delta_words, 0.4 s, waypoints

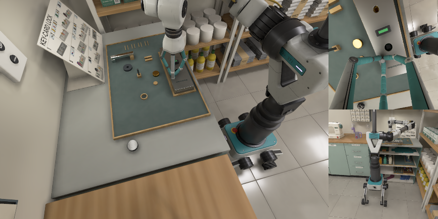R 4 546 532, -2 100 0, 81 2 -59, 9, tips 0 -12 198, 8 3 198, -10 7 198. Base. Camera 1466, -6 84 53, 100 7 0

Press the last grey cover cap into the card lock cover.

R left 1 up 5 tipaway 0 close 9t500509498i486495495m512491495 B500500500
